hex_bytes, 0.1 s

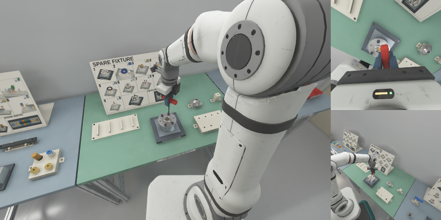R 16 473 456, 0 100 0, 59 1 81, 17. Camera 1489, 0 76 65, 100 0 0

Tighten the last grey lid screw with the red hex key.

8008008007F67F7AA0FED
